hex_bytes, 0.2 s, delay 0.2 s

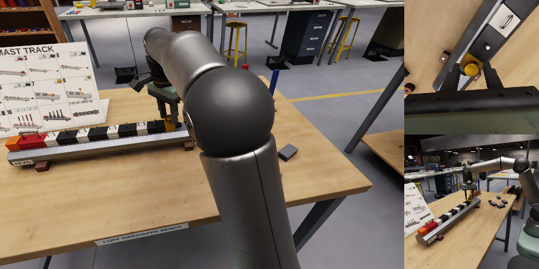R -107 376 519, 0 100 0, -78 0 63, 42. Base. Head -10 41. Camera 1330, 0 66 76, 100 0 0

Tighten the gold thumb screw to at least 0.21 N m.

8007FE8088047FD7F8D95800800800800800
